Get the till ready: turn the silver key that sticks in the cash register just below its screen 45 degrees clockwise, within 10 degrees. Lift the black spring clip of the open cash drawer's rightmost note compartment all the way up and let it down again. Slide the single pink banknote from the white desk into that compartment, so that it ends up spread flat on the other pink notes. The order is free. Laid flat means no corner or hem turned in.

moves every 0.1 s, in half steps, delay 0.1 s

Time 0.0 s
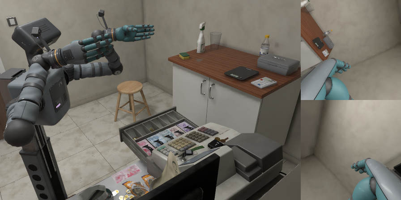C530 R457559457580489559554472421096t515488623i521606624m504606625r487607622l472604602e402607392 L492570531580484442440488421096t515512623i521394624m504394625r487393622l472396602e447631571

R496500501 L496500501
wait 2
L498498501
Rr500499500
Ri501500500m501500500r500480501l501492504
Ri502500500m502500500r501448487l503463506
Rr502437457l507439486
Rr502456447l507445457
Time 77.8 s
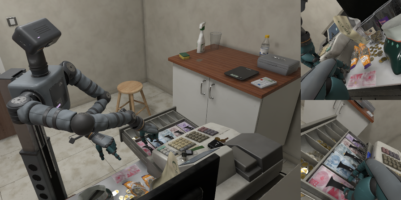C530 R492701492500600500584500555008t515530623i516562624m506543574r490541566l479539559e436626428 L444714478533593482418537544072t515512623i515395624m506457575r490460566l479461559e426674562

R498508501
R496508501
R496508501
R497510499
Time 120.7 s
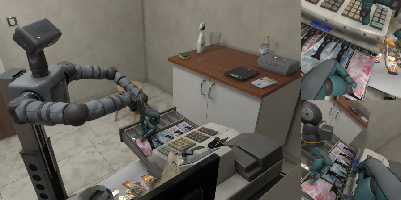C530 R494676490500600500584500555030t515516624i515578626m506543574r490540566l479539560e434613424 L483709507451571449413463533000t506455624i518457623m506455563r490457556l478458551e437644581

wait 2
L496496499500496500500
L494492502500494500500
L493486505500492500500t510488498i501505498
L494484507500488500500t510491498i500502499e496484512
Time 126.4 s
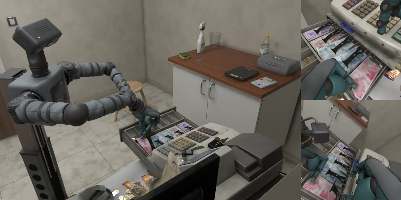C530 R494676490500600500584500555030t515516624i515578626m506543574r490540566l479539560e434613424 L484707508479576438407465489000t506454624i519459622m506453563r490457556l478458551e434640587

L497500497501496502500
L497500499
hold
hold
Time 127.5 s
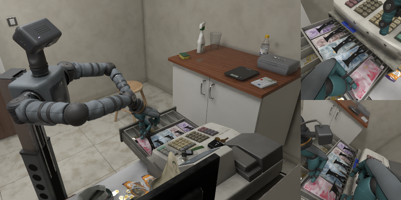C530 R494676490500600500584500555030t515516624i515578626m506543574r490540566l479539560e434613424 L484707508480576439408464486000t506454623i519460621m506455565r490458558l478459552e435640587

Lt510523500i496472502m500500506l500501502
Lt504510500i499490500r500500502l500500502
Lt501504500i500497500r500500502
hold
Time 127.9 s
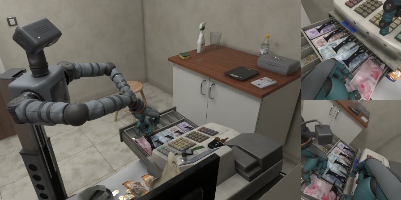C530 R494676490500600500584500555030t515516624i515578626m506543574r490540566l479539560e434613424 L484707508480576439408464486020t516477624i515428625m506457574r490460564l478461557e435640587

Li500503500
Lt499499500
L497498497503502497500
L497498497506504493500
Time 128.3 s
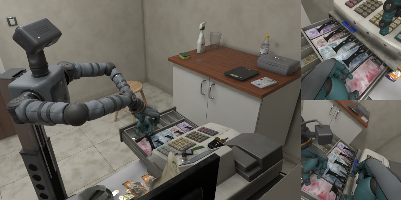C530 R494676490500600500584500555030t515516624i515578626m506543574r490540566l479539560e434613424 L484707508480576439408464486018t515476624i515430625m506457574r490460566l478461559e435640587

L497498497510508488500
L495498498513510483500
L494498500514512480500
L494496500516512479500
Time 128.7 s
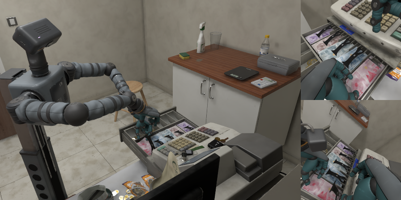C530 R494676490500600500584500555030t515516624i515578626m506543574r490540566l479539560e434613424 L484707508483582445404473488017t515476624i515430625m506457574r490460566l478461559e435640587

L492494503518512479500
L491494503520512478500
L491494505520512480500
L491492505519512482500
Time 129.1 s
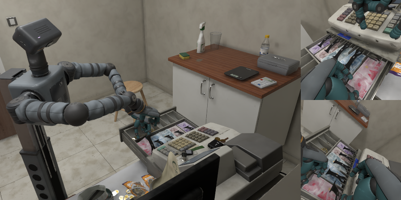C530 R494676490500600500584500555030t515516624i515578626m506543574r490540566l479539560e434613424 L483706509492589455401488494017t515476624i515430625m506457574r490460566l478461559e434641587

L493488505519512482500
L493486505517510483500
L492486503514506486500
L493484505509504490500
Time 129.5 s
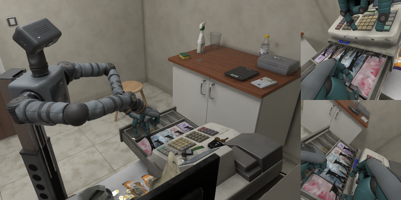C530 R494676490500600500584500555030t515516624i515578626m506543574r490540566l479539560e434613424 L482705511502595469400503503017t515476624i515430625m506457574r490460566l478461559e434640587

L495484504506504493500
L497486503505504496500e504486501
L498492501504502499500
L497498499
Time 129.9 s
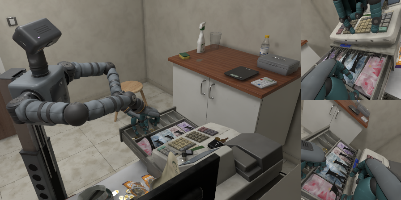C530 R494676490500600500584500555030t515516624i515578626m506543574r490540566l479539560e434613424 L482701512508597475401510507017t515476624i515430625m506457574r490460566l478461559e434639588

hold
hold
Rt500503500i500496500 L503492509499502503500t500505500i500496500
R497500499t500505500i500495500 L509484524498506505500t500510500i500490500
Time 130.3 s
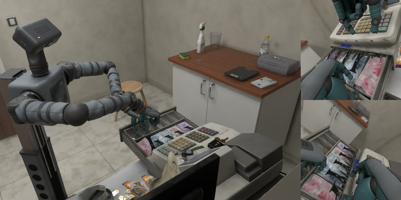C530 R494676490500600500584500555030t515516624i515578626m506543574r490540566l479539560e434613424 L482701512507597476401509507017t515476624i515430625m506457574r490460566l478461559e434638588

R497510499i500495500 L517476541496510508500t500515500i500485500
R497520499t500504500i500496500 L520472550495512510500t500516500i500484500
R497534497t500506499i500493499m500500499 L524468555493512511500
R497542497t500501500i500499500m500501500 L524468555493512511500
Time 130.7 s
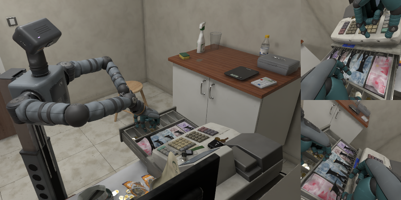C530 R495679490500600500584500555022t515521624i515572626m506543574r490540566l479539560e434614424 L486696522499596473401503514042t515492624i515414625m506457574r490460566l478461559e429632594

R499544496 L524468553495512510500
R499542496t500499500 L524466553495512510500
R497538497 L524468553494514513500
R497534497 L523470551494514513500
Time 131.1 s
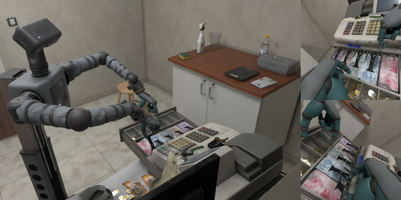C530 R495689489500600500584500555020t515522624i515571626m506544574r490540566l479539560e435619425 L492689534488594469403495523047t515496624i515411625m506457574r490460566l478461559e425627598

R497530499 L518472543495512508500
R497528499 L514476533496510506500
R495524498 L509482524498508505500
R495518498 L506488515499504504500
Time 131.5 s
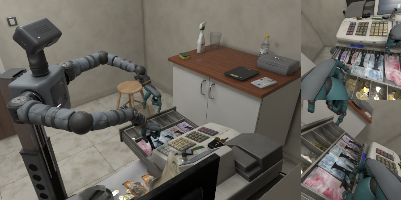C530 R495695489500600500584500555020t515523624i515572626m506544574r490540566l479539560e435623426 L497683543479592467405490531047t515496624i515411625m506457574r490460566l478461559e425626598

R497512497 L500494506499502503500
R497508499
R497504499
hold
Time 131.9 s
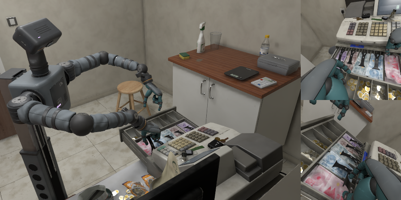C530 R495698489500600500584500555020t515523624i515572626m506544574r490540566l479539560e435625426 L497682545477591466406489533047t515496624i515411625m506457574r490460566l478461559e426626597

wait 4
R495498498
hold
R497498497
hold
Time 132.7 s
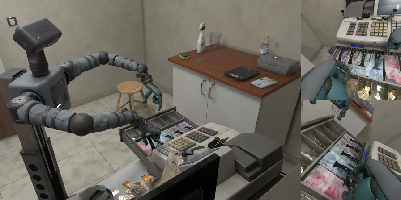C530 R495698489500600500584500555020t515523624i515572626m506544574r490540566l479539560e435625426 L497682545477591467406489533047t515496624i515411625m506457574r490460566l478461559e426626597

hold
Rt500504501i500495500
hold
Rt500504500i500494500
Rt500506500i500494500
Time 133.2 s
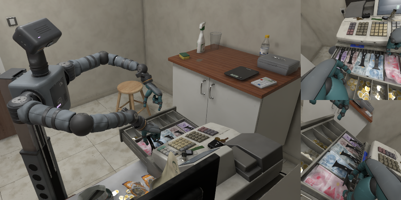C530 R495698489500600500584500555015t515526625i516568626m506544574r490540566l479539560e435625426 L497682545477591467406489533047t515496624i515411625m506457574r490460566l478461559e426626597

Rt500506500i500494500
Ri500494500
Rt500501500i500494500
Rt500503499i500497499
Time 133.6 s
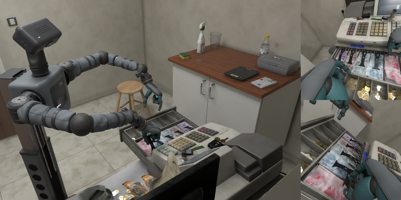C530 R495698489500600500584500555007t515530625i516561626m506544574r490540566l479539560e435625426 L497682545477591467406489533047t515496624i515411625m506457574r490460566l478461559e426626597

Rt500509497i501493497m500500498r500500499l500501499
Rt501514496i502489496m500500497r500500497l500500497
Ri502490496l501500497
Rt501513496i502489496m500500497r500500497l501500497
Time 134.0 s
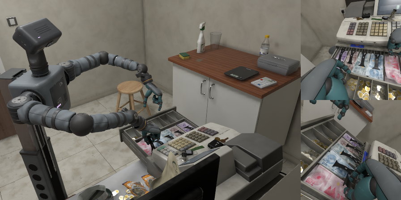C530 R495698489500600500584500555005t515532624i516558625m506544572r490540564l479539558e435625426 L497682545477591467406489533047t515496624i515411625m506457574r490460566l478461559e426626597

Rt501513496m500500497r500500497l501501497
Rt500508498i500495499m500500497
Ri500494498m500500497r500500497l500500498
Rt501510497i501492497m500500497r500500497l500500498
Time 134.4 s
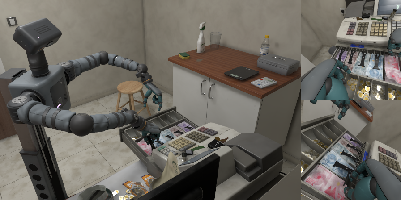C530 R495698489500600500584500555004t515532624i516558625m506544569r490540561l479540554e435625426 L497682545477591467406489533047t515496624i515411625m506457574r490460566l478461559e426626597

R497498499t501512496i502490496m500500497l500500498
R494500502t501508498i501495498m500500497r500501498l500501498
R493502505m500500497
R490506508t501509497i501494498l500501499
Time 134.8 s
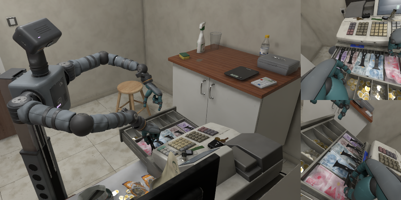C530 R494698489500600500584500555004t515532624i516557624m507544565r491540558l479540552e435625426 L497682545477591467406489533047t515496624i515411625m506457574r490460566l478461559e426626597

R489510510t500507498i500496499r499501499l500501499
R488514513i500499500
R489516510i499500500r499502499l500501500
R490516508t500503499i500498499m500501500
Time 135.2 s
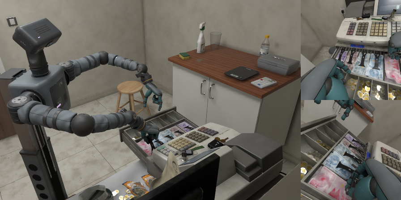C530 R493701492500600500584500555000t515538622i517553623m507544564r490541557l478541551e436627428 L497682545477591467406489533047t515496624i515411625m506457574r490460566l478461559e426626597

R489516506t501505499i501495499
R492510503t501506498i501494498m500501499
R494504502t501507498i501493498
Rt501504499i501497499r500501499l500500499
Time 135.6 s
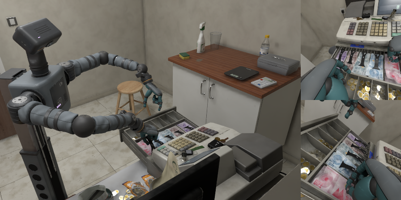C530 R492704493500600500584500555000t515540622i517552623m507545563r490543556l478542551e436629429 L497682545477591467406489533047t515496624i515411625m506457574r490460566l478461559e426626597

Rt500501500i500499500
hold
Rm500499501l501500501
R496502499r500500501
R494506502
R493508505
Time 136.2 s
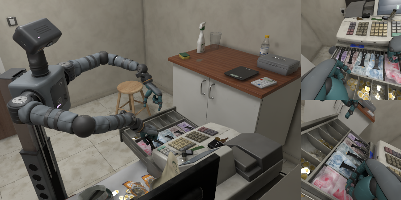C530 R492704493500600500584500555000t515539622i517552624m507545563r490543556l478542551e436629429 L497682545477591467406489533047t515496624i515411625m506457574r490460566l478461559e426626597

R492510503
R494510502t501503499
R494512502t501505499i501496499r500500499
R494510500t501507498i501494498
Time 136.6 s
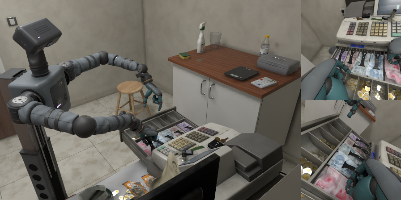C530 R491706495500600500584500555000t515540622i517552624m507545563r490543557l478542552e436630430 L497682545477591467406489533047t515496624i515411625m506457574r490460566l478461559e426626597

Rt501508498i501492497l500500499
R495502498t501510497i501490496m500501500
Ri502490496
Rt501508497i501493497m500501499r500500499
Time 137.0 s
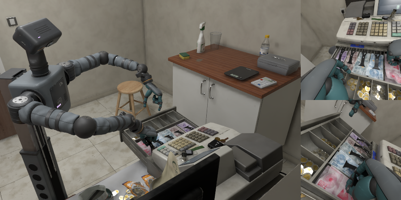C530 R491707495500600500584500555000t515541623i517551624m507545563r490543556l478542551e436631430 L497682545477591467406488533047t515496624i515411625m506457574r490460566l478461559e426626597

Rt500495502i499506502m500498510r500497508l501498507
Rm499498511r500498507
Rm499499511r500498506
Rt500498500m499500507r500500502
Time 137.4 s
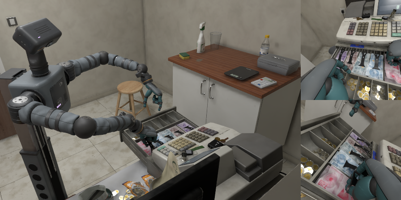C530 R491707495500600500584500555000t515538624i516555625m507543570r490541562l479540556e436631430 L497682545477591467406489533047t515496624i515411625m506457574r490460566l478461559e426626597

Rm500500503r500500502l500500502
Rt500503499m501500500r500500502
Rt500505499m500500498r500500502
Rt500507499i500497499l500499501
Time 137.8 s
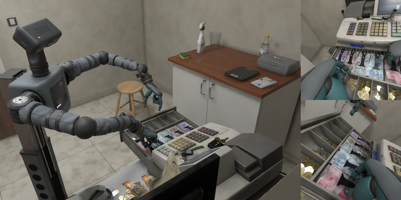C530 R491708495500600500584500555004t515532625i516559626m506543576r490541564l479540559e436632430 L497682545477591467406488533047t515496624i515411625m506457574r490460566l478461559e426626597

R498496501t500508499i500496499r500500501
R498500501t501509498
R497506499t501510498i501495499
R497508499t501511497
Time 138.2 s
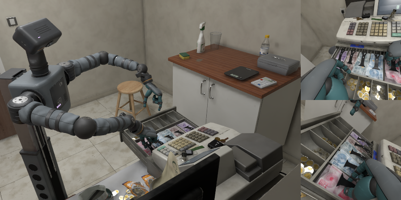C530 R491709495500600500584500555004t515532626i516559626m506543575r490540566l478539560e436632430 L497682545477591467406489533047t515496624i515411625m506457574r490460566l478461559e426626597

R499508498t500512496i501494498
R499504498t500512496
R499500498t500513496i501494498
Rt500514496i501494498
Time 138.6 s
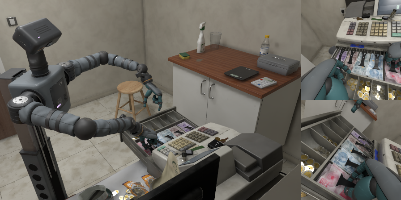C530 R491711495500600500584500555003t515533625i516558626m506543574r490540566l478539560e436633431 L497682545477591467406489533047t515496624i515411625m506457574r490460566l478461559e426626597

hold
Rt500515496i501493498
Rt500516495
R497498499
Rt501517495i501492498
Rt501517494i501491497
